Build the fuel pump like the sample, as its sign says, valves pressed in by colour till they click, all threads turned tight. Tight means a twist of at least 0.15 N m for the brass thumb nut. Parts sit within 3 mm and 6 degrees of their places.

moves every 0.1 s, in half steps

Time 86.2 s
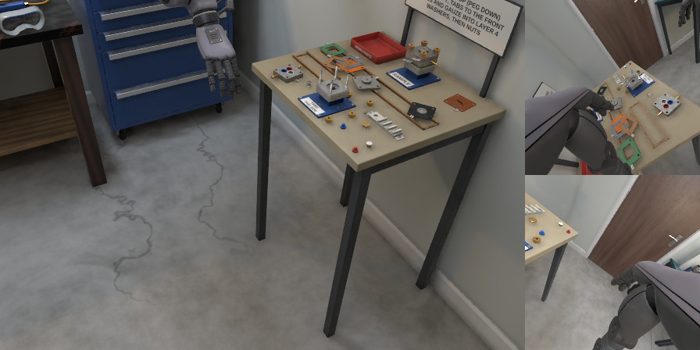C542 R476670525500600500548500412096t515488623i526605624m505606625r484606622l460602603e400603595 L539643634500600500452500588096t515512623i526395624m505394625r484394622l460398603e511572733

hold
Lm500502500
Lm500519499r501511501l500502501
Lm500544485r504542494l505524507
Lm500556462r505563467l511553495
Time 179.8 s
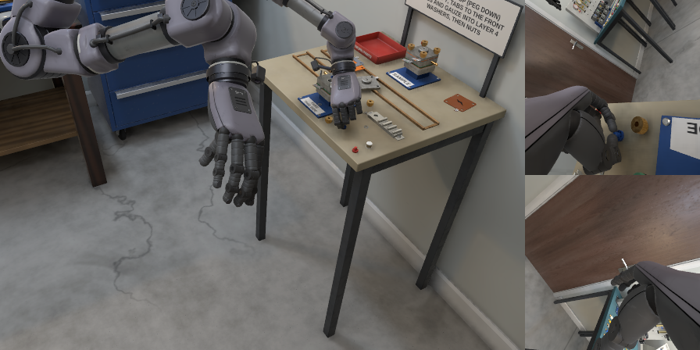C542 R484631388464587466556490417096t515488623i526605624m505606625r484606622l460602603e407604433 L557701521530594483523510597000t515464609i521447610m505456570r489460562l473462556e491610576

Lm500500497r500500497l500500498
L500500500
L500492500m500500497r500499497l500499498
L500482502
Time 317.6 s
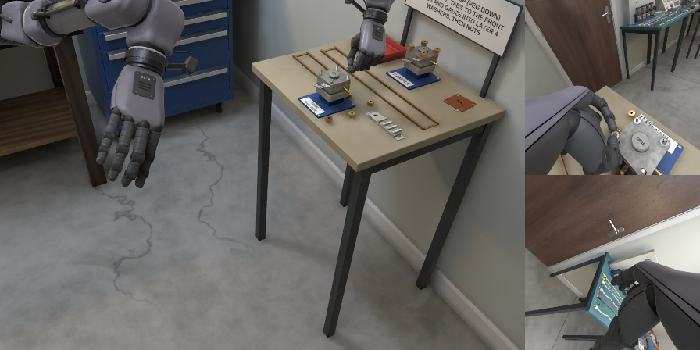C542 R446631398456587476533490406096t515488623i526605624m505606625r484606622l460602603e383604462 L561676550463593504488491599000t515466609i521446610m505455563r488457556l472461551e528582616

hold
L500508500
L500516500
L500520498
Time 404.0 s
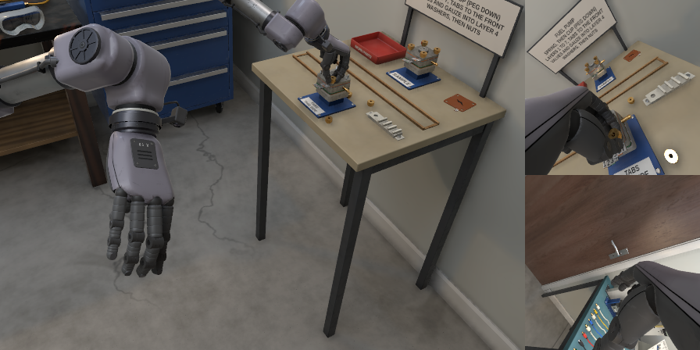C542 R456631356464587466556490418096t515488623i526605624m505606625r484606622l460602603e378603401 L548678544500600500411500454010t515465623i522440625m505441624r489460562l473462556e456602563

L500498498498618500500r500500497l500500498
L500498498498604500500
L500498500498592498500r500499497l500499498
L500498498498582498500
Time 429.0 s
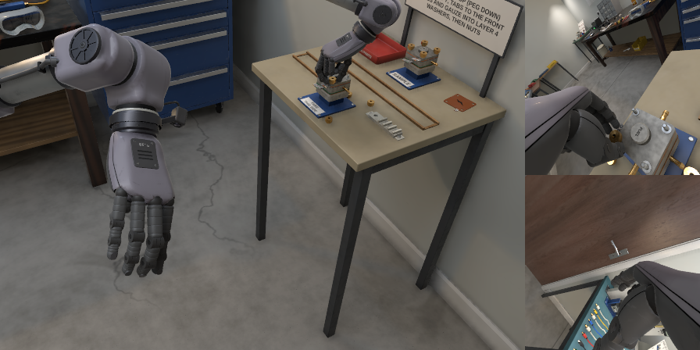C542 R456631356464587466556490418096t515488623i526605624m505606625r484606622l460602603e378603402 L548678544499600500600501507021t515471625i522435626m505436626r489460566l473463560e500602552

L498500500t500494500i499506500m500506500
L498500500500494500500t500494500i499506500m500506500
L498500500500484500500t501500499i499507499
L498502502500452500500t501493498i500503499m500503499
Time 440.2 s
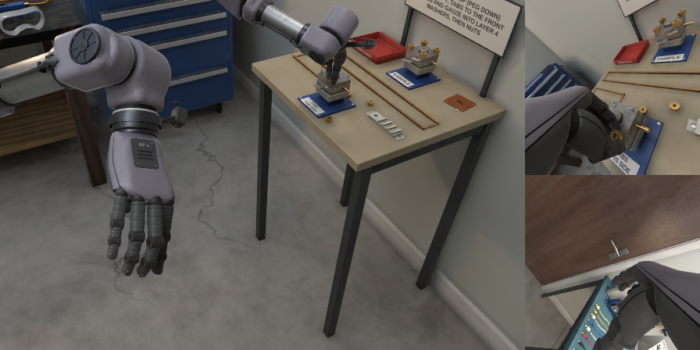C542 R456631356464587466556490418096t515488623i526605624m505606625r484606622l460602603e378603402 L549678544500600500492500400017t516469625i522437626m505438625r488457556l472460551e471611543

L500500500500556500500t499504499i500496500r500501505l500501504
L498500500500592500500t499502499i500498500m500497500r500501505l500501504
L496500500500610500500r500501505l500501505
L498500500498612500500i500501500m500501500r500501505l500501504
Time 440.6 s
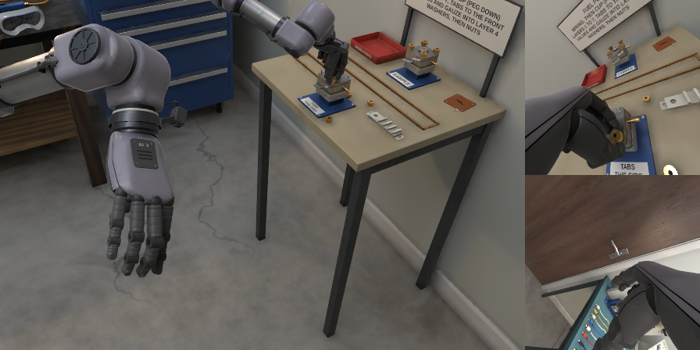C542 R456631356464587466556490418096t515488623i526605624m505606625r484606622l460602603e378603401 L549678544500600501441500419023t516472624i522434626m505435625r488458561l473461556e460607553

L500500498498614498500r500501504l500501503
L498500500498616498500r500501503l500501502
L496500500498614500500
L498498500498614500500
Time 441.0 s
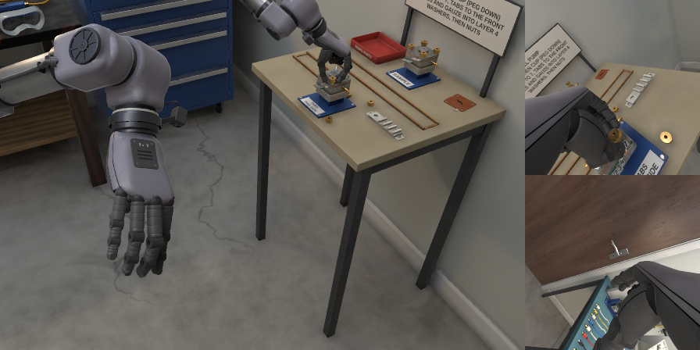C542 R456631356464587466556490418096t515488623i526605624m505606625r484606622l460602603e378603401 L548678544499600501400499499022t516472624i522435626m505435625r489460566l473462559e456597571

L500496500498598498500
L500498500498582498500
L500500500498574500500
L500500502498574500500
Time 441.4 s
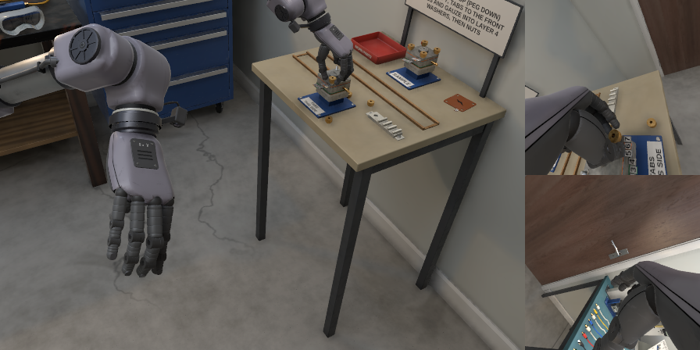C542 R456631356464587466556490418096t515488623i526605624m505606625r484606622l460602603e378603401 L548678544500600500413500550022t516472624i522435626m505435625r489460566l473462559e464587584

L500498502498572502500
L500498502500570502500
L500498500500574502500
L500500500500580502500
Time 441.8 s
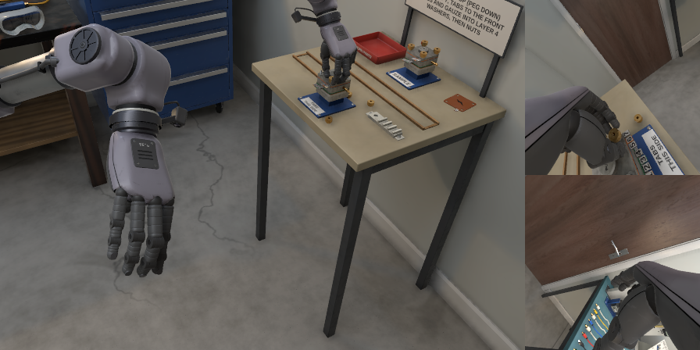C542 R456631356464587466556490418096t515488623i526605624m505606625r484606622l460602603e378603402 L548678544500600501450499586022t516472624i522435626m505435625r489460566l473462559e478579590

L502498498498584502500
L502496500498592502500
L500496500498604502500
L500498500498612502500
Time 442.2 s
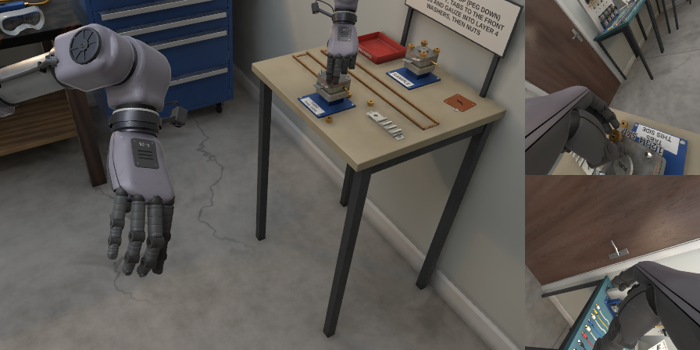C542 R456631356464587465556490418096t515488623i526605624m505606625r484606622l460602603e378603402 L548678545501600500525500597022t516472624i522435626m505435625r489460566l473462559e490583584

L500500500500616502500
L502500500502614502500
L502500500502614504500
L502500500502612504500
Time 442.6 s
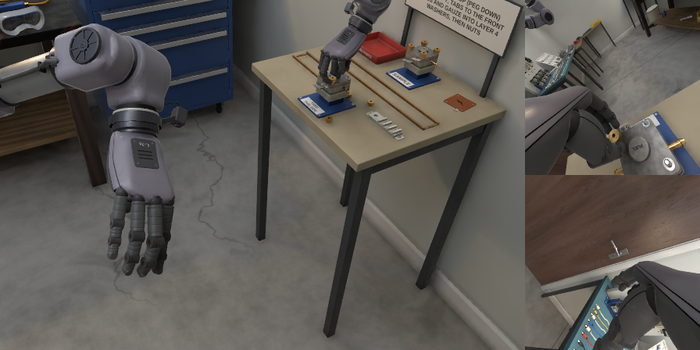C542 R456631356464587465556490418096t515488623i526605624m505606625r484606622l460602603e378604402 L548678545501600499588500547022t516472624i522435626m505435625r489460566l473462559e499595566

L500500498504610502500
L500498498504572502500
hold
hold
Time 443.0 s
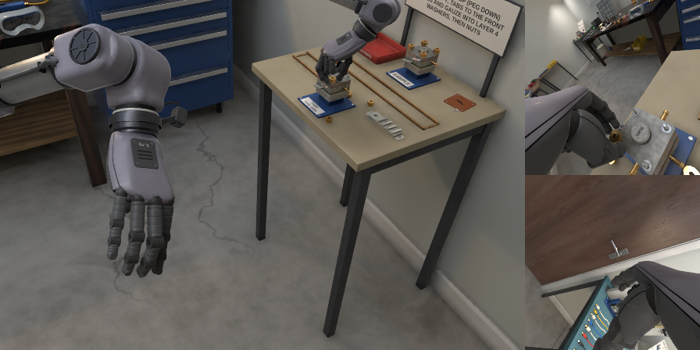C542 R456631356464587466556490418096t515488623i526605624m505606625r484606622l460602603e378603402 L549677545500600500600500507022t516472624i522435626m505435625r489460566l473462559e500601553

hold
hold
hold
L498502500t499498501i500504500m500504500
L496502500500498500500t499496501i499506500m500505500
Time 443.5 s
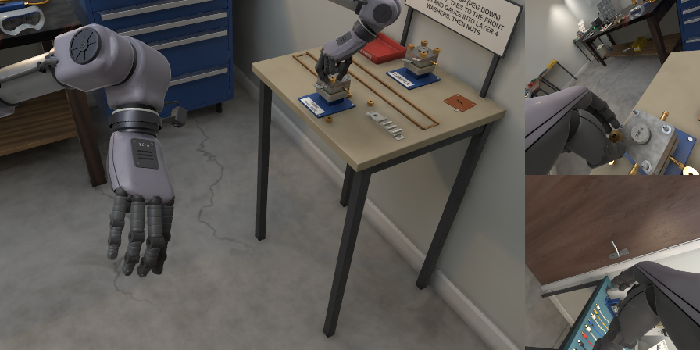C542 R456631356464587466556490418096t515488623i526605624m505606625r484606622l460602603e378603402 L549678544500600500600500507021t515471624i522436626m505436626r489460566l473462559e500601553

L496502500500492500500t500495500i499506500m500505500
L500500502500480500500t500498500i499506500m500506500
L498502500500446500500i499507499m500506499
L498502500500410500500t501497499i500503499m500501499
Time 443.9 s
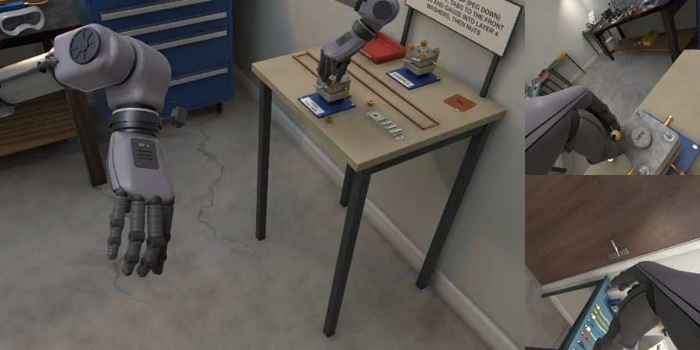C542 R456631356464587466556490418096t515488623i526605624m505606625r484606622l460602603e378603402 L548678544500600500598500518014t514470625i522441626m505441626r489460566l473462559e500600557

L498500502500388500500t502484495i499507497m500504497r500500499l500500499
L500498502498386498500t504472490i499511495m500509495r500500497l500500497
L500498500498384498500t504467486i499515494m500515492
L500498498498386500500m500516492r500500497
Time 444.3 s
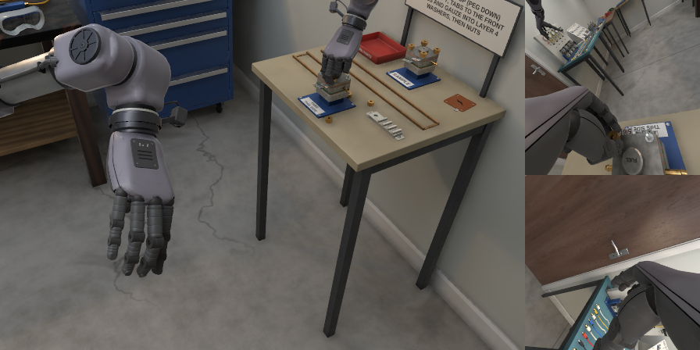C542 R456631356464587466556490418096t515488623i526605624m505606625r484606622l460602603e378603401 L548678544500600501548499588010t515467624i521443625m505440625r489460563l473462557e494589576

L502498498498386498500t504470487r500500497l500500498
L502498500500386498500l500500498
L502498502500398498500m500517492r500500497l500500498
L502498502500414498500r500499497l500499498
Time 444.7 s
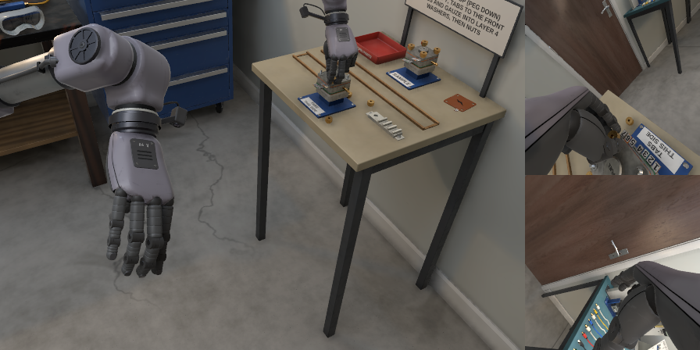C542 R456631356464587466556490418096t515488623i526605624m505606625r484606622l460602603e378603401 L547678544499600501472499596009t515466624i521443625m505440625r489460560l473462555e484579589

L500498502500422498500
L500500504500426498500m500518491r500499498l500499498
L502498504500428498500
L500498504502428498500t503472488r500499498l500499498
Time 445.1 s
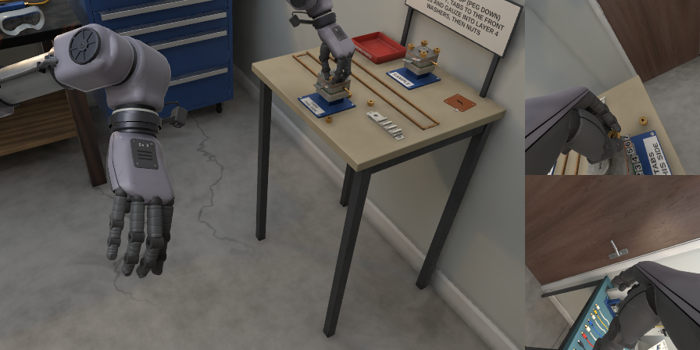C542 R456631356464587465556490418096t515488623i526605624m505606625r484606622l460602603e378603402 L548678543499600499426499567010t515466624i521443626m505440626r488459557l473461552e470583587

L500498502502426498500
L500498504502424498500
L500500504502420498500
L500500504502408498500
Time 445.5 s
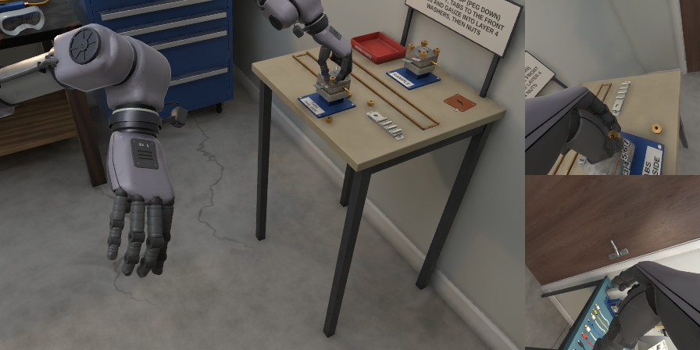C542 R456631356464587465556490418096t515488623i526605624m505606625r484606622l460602603e378603402 L548678543499600499402500519010t515466624i521443626m505440626r488458556l472460551e459592578

L498498504502394500500
L498498504502386500500
L499500506504382500500
L497500506504384502500
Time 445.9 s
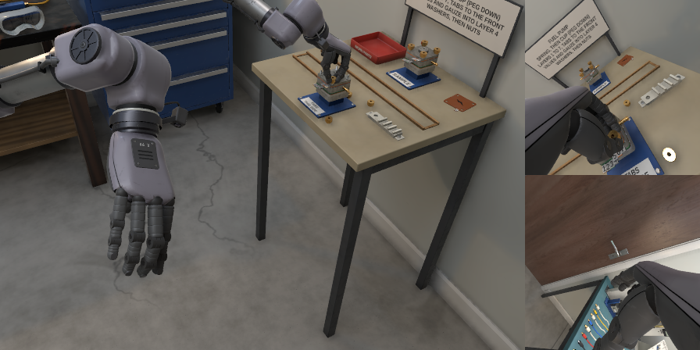C542 R456631356464587465556490418096t515488623i526605624m505606625r484606622l460602603e378603402 L549678543501600499417500444010t515466624i521443626m505440626r488458556l472460551e456603561

L496498504502386502500
L494498504502386502500
L494498504502390502500
L494498502502426504500
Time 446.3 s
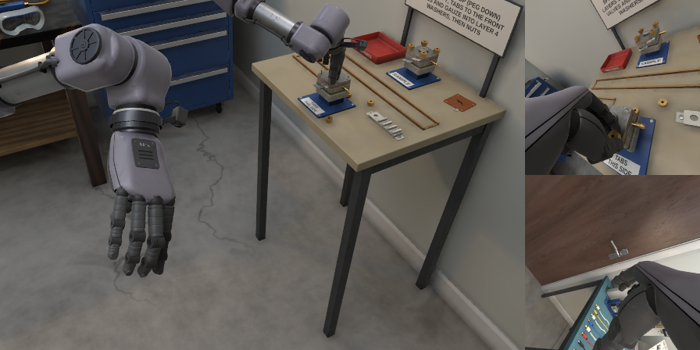C542 R456631356464587465556490418096t515488623i526605624m505606625r484606622l460602603e378603402 L549678544502600499475500403010t515466624i521442626m505440626r488458556l472460551e469611545

L494498500502470504500
hold
hold
L494498500t501477491i499513495m500514493r500499500l500499500
L496496500t500491497i500505498m500506497
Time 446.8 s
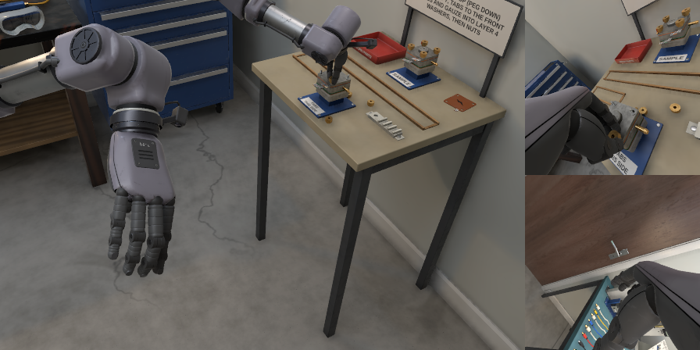C542 R456631356464587466556490418096t515488623i526605624m505606625r484606622l460602603e378603402 L549678544501600500497500400010t515466624i521443626m505440626r488458556l472460551e472611543

Lt500501500i500499500m500499500r500501500l500501500
Lr500501500l500501500
Li500499500
L498498500500504500500t500500499m500499500
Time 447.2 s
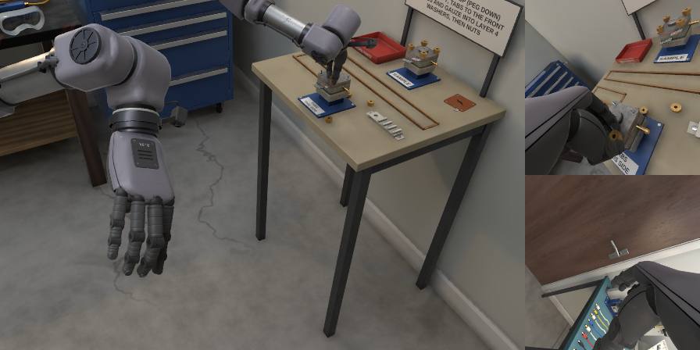C542 R456631356464587466556490418096t515488623i526605624m505606625r484606622l460602603e378603402 L549677544500600500498500400014t516469625i522440626m505439626r488458556l472461551e472611543

L498498500500512500500t500502500i500498500m500498500
L498500500500516500500t500505499i501494499m500495499r500501502l500500502
L500500500500516500500t499504500i501494499m500497499r500501505l500501505
L500500500500514500500t499502500i500496499r500502506l501502505
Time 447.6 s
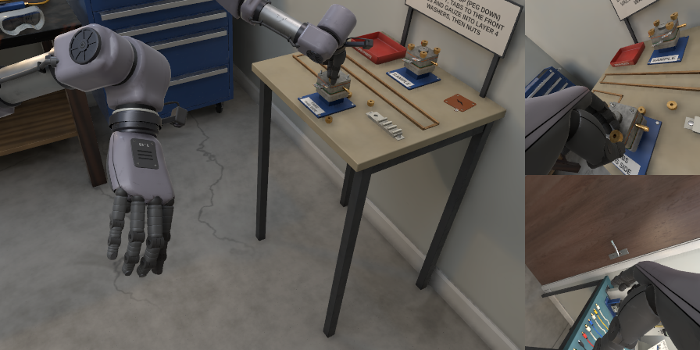C542 R456631356464587466556490418096t515488623i526605624m505606625r484606622l460602603e378603402 L549677544500600500489500401020t516471624i522437625m505436625r488459557l472461552e470611544

L500500500500508500500t499499500i500499500r500501506l500501505
Li500501500r500500505l500501504
Lt500499500r500500504l500500503
hold
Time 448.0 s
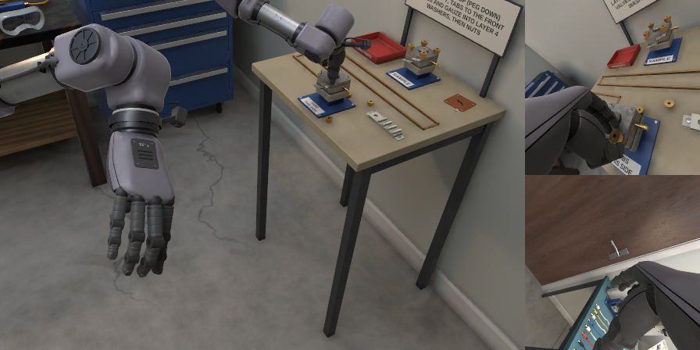C542 R456631356464587466556490418096t515488623i526605624m505606625r484606622l460602603e378603402 L549677544500600500484500401022t515472624i522435625m505435625r489460565l473463559e469611545

hold
hold
L502500498
hold
hold
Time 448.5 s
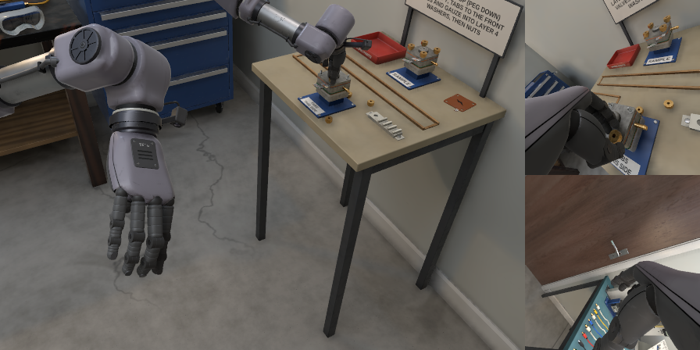C542 R456631356464587466556490418096t515488623i526605624m505606625r484606622l460602603e378603402 L549677544500600500484500401022t515472624i522435625m505435625r489460566l473462559e469611544

hold
L500500502500460500500t500499500m500501500
L500502502500418500500t501497500i500501500
L504500500500398500500t501489497i500505499m500505498r500500498l500500498
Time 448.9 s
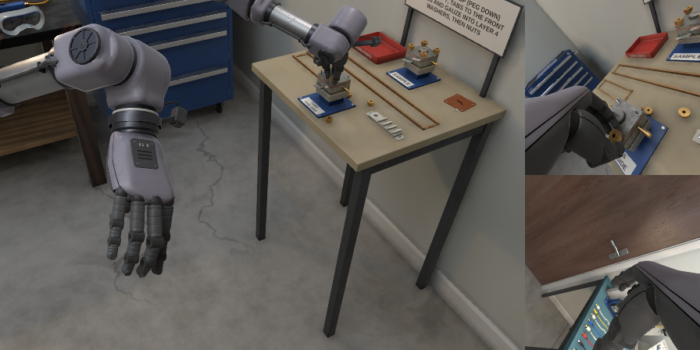C542 R456631356464587465556490418096t515488623i526605624m505606625r484606622l460602603e378603402 L549678544501600500521500402020t515470624i522435625m505436625r489460566l473462559e475611542

L502500500500404500500t500499500i500501500m500501500r500500501l500500501
L500498502500436502500t500502501m500499501r500500501l500500501
L500498502t500504501i500498501m500498501r500500501l500500501
hold
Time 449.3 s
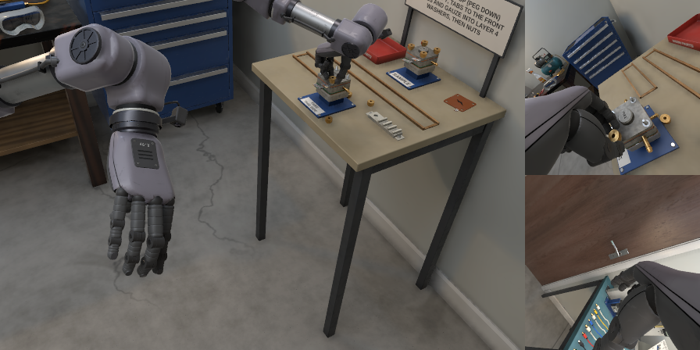C542 R456631356464587466556490418096t515488623i526605624m505606625r484606622l460602603e378603402 L549678544500600500555500417020t515470624i522436625m505436625r489460566l473462560e486610540

hold
L500500500500508500500t500498500i500502500m500502500
L498500500500522500500t500495500i499506500m500505500
L498502498500558500500
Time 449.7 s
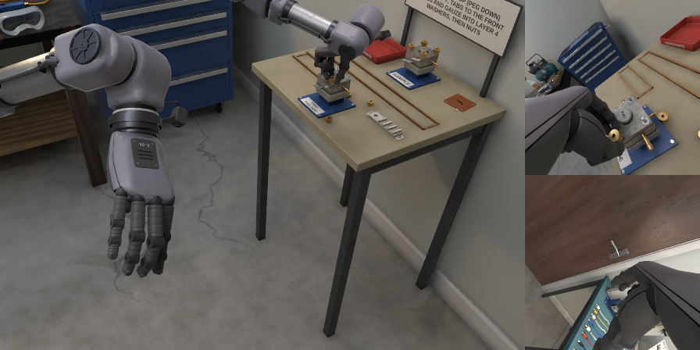C542 R456631356464587466556490418096t515488623i526605624m505606625r484606622l460602603e378603402 L549678544500600500545500411015t515469624i522438626m505438625r489460566l473462560e485610540

L498502498500594500500t500495500i499506500m500505500
L498502498500614500500t500495499i500504499m500503499
L500500498500620498500t501484494i499509496m500507496r500500498l500500498
L500500496500622498500t503473488i499514493m500512493r500500497
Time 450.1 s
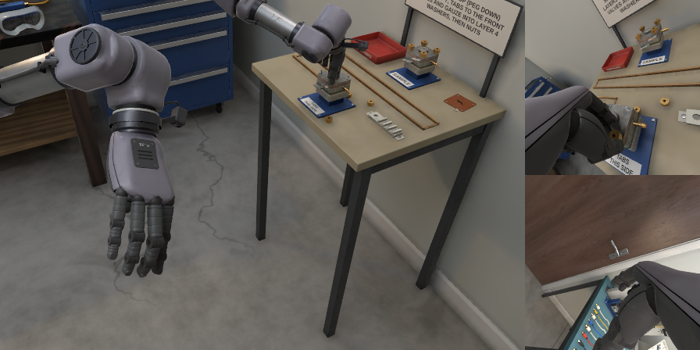C542 R456631356464587466556490418096t515488623i526605624m505606625r484606622l460602603e378603402 L549678544499600500477500403012t515467625i522440626m505440625r489460566l473462559e468610545

L498500498500620498500t503470486i499516493m500513493l500500497
L498498498498620498500m500514494r500500497
L500498498498620498500t503472488r500500497l500500498
L500498498498620498500l500500498
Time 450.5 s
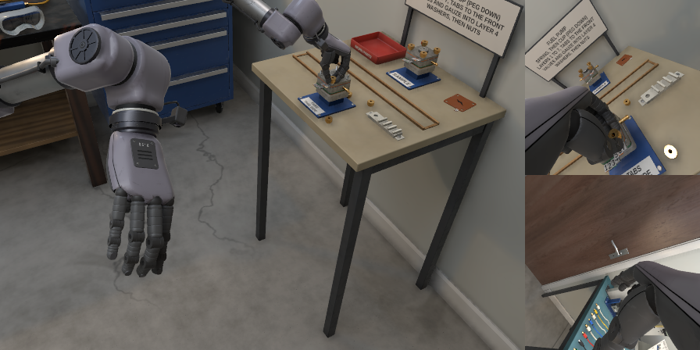C542 R456631356464587466556490418096t515488623i526605624m505606625r484606622l460602603e378603401 L548678543500600501406500465010t515465624i522441625m505440625r489460561l473462556e456602563

L498498498498618500500m500514493r500500497l500500498
L500498498498604500500
L500498500498590500500r500499497l500499498
L500498498498582500500
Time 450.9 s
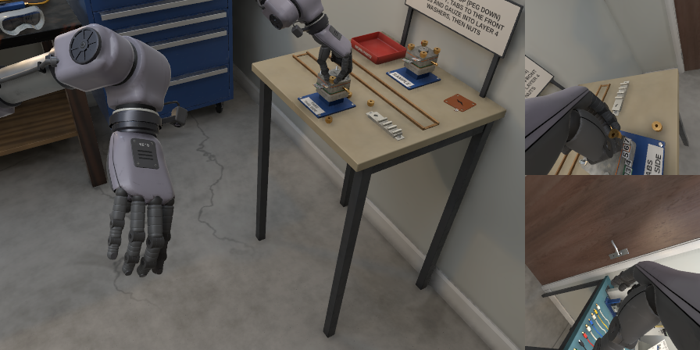C542 R456631356464587466556490418096t515488623i526605624m505606625r484606622l460602603e378603401 L548678544500600501407499536010t515465624i522441625m505441625r488459558l473462554e460591580

L500498498498576500500
L500500500498572500500r500499498l500499498
L500500500500570500500t503474489i499514495m500512494
L498500500500574502500t504472487i499515494m500513493r500499499
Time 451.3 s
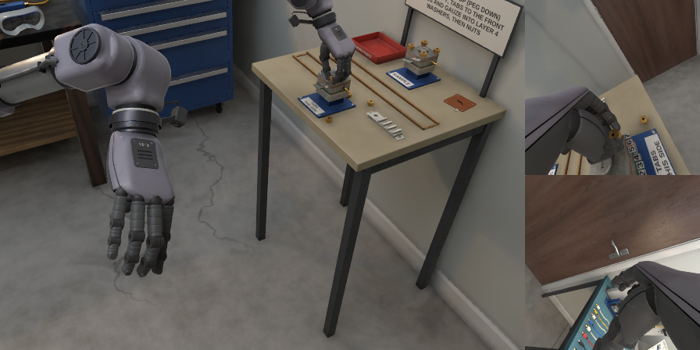C542 R456631356464587466556490418096t515488623i526605624m505606625r484606622l460602603e378603402 L548678544501600501438500578010t515465624i522441625m505441625r488458556l472461552e472582588

L498500500500576502500m500513494r500499499l500499499
L500498498498578502500
L500498498498588502500i499516494r500499500
L500498498500606502500
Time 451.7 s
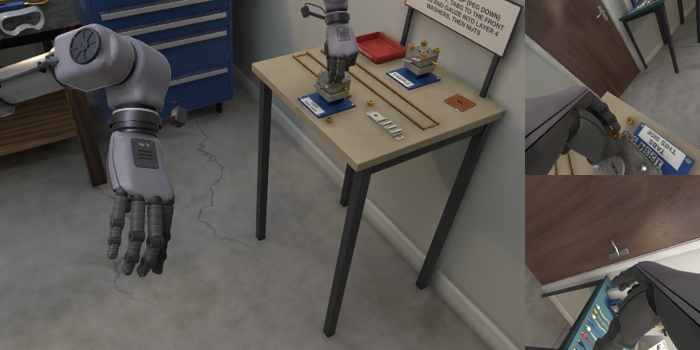C542 R456631356464587466556490418096t515488623i526605624m505606625r484606622l460602603e378603402 L548678544501600500493500600010t515466624i522441625m505441625r488457556l472460551e486580588

L500500498500616502500
L500500500500622504500
L500498500502620504500
L500500500502622502500
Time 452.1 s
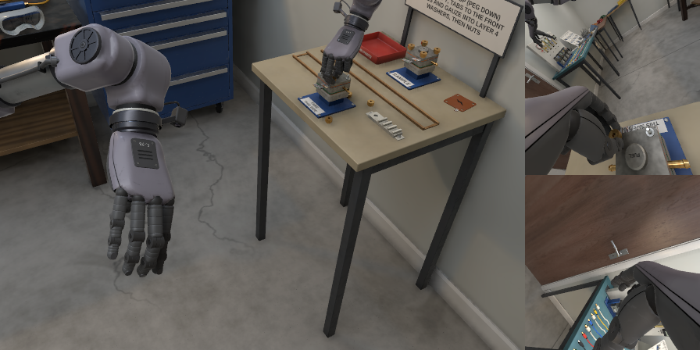C542 R456631356464587465556490418096t515488623i526605624m505606625r484606622l460602603e378604402 L548678544501600499571500570010t516466624i522441625m505441625r488457556l472460551e497592572

L500500500502620502500
L500498498504620502500
L500498498504584504500
L498498498504538504500
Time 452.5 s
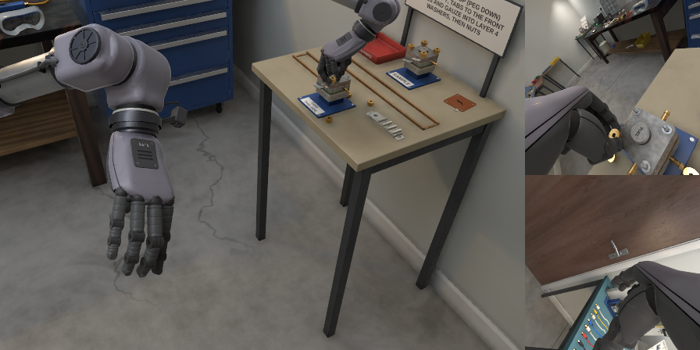C542 R456631356464587465556490418096t515488623i526605624m505606625r484606622l460602603e378604402 L549678544501600499599500511010t516466624i522441625m505442625r488457556l472460551e500601554

Lt501472488
hold
Lt501474489i499515494m500511494
L498498500t501488496i499507498m500505498
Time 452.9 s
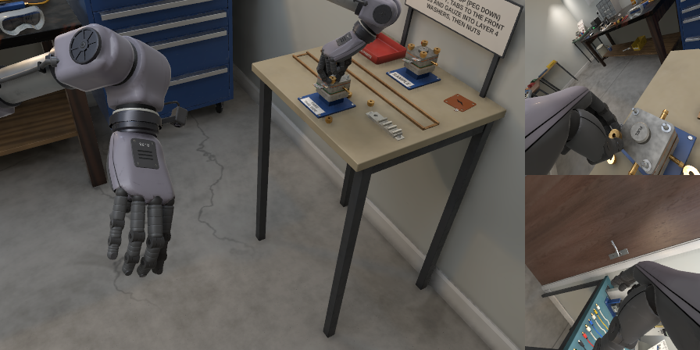C542 R456631356464587466556490418096t515488623i526605624m505606625r484606622l460602603e378603402 L549678544500600500600500507010t515466624i522441625m505441625r488457556l472460551e500601552

L500498500502496500500t501500500i500499500m500501500
L500498500502490500500t501500500m500499500
L500498500500484500500t501500500i500499500
L500498500500454500500t500500499m500499499
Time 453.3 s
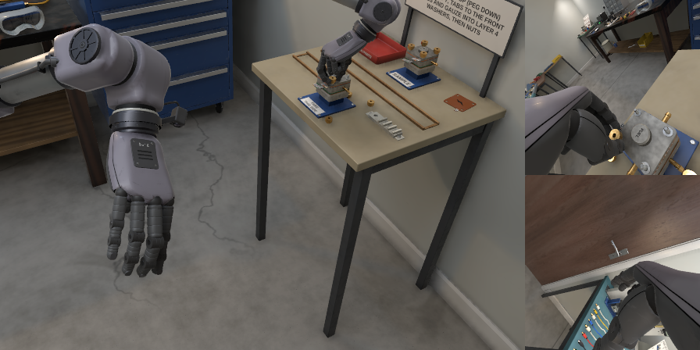C542 R456631356464587466556490418096t515488623i526605624m505606625r484606622l460602603e378603402 L549678544500600500599500516014t516468624i522438626m505439625r488457556l472460551e501601554

L498498500500414500500t500501499i500499499m500499499
L498498502500388500500t500502499i500497499m500497500
L498498502498382500500
L498498500498382500500
